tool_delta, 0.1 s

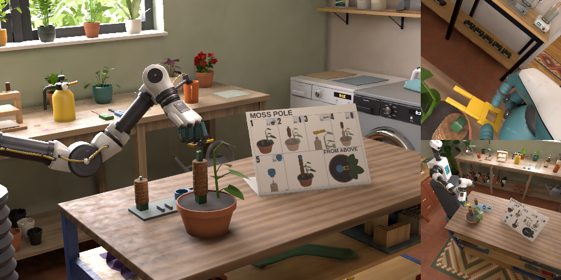R -55 502 1683, 12 99 5, 68 -5 -73, 15, tips 17 26 107, 17 66 108, 6 45 62, -10 42 56, -22 42 51. Base. Camera 1636, -1 28 96, 100 2 0

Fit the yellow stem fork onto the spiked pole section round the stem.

R508498509501497519485t500508497i501491496m500500500r500500500l501500500
